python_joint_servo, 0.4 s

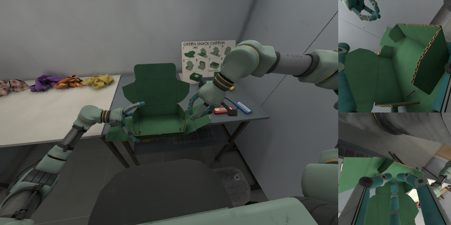R joints 111 55 -99 125 -89 79 137, 397 -153 965, 2 42 -91, 3 91 42, 14, tips 0 -16 146, 13 7 146, -13 7 145. L joints 37 36 -34 94 -86 79 152, 487 66 871, -3 -97 -23, -86 14 -49, 142, tips 0 105 130, 88 -51 134, -93 -54 130. Torso joints 267. Base. Head -8 46. Camera 105 -12 1303, 68 -10 -72, -14 -99 0
right.servo_j([1.943, 0.968, -1.724, 2.180, -1.561, 1.375, 2.386])
right.gripper.move(0.014)
right.move_thumb(0.000, -0.016, 0.146)
right.move_index(0.013, 0.007, 0.146)
right.move_middle(-0.013, 0.007, 0.145)
left.servo_j([0.653, 0.626, -0.589, 1.647, -1.501, 1.380, 2.660])
left.gripper.move(0.142)
left.move_thumb(0.000, 0.105, 0.130)
left.move_index(0.088, -0.051, 0.134)
left.move_middle(-0.093, -0.054, 0.130)
torso.move(0.267)
base.move(0.000, 0.000, 0.000)
head.move(-0.138, 0.804)

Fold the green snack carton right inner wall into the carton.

right.servo_j([1.563, 1.373, -1.695, 1.892, -0.996, 1.191, 1.475])
right.gripper.move(0.018)
right.move_thumb(0.000, -0.017, 0.147)
right.move_index(0.015, 0.008, 0.147)
right.move_middle(-0.015, 0.009, 0.147)
left.servo_j([0.655, 0.624, -0.592, 1.639, -1.501, 1.383, 2.655])
left.move_thumb(0.000, 0.104, 0.131)
left.move_index(0.089, -0.051, 0.133)
left.move_middle(-0.091, -0.053, 0.132)
